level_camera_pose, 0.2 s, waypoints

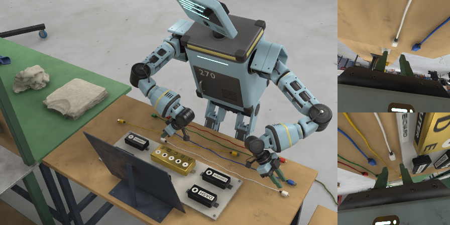R -117 1352 1502, -50 78 37, -61 -1 -79, 33. L 385 1350 1144, 54 75 -39, 58 1 82, 33. Base. Camera 1419, -5 63 78, 100 8 0
R471838625450578537439499421033 L596838536554575461558501582033 B500500500

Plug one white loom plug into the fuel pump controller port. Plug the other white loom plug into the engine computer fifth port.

R471841625448576539440500420033 L596841536557572460558500582033
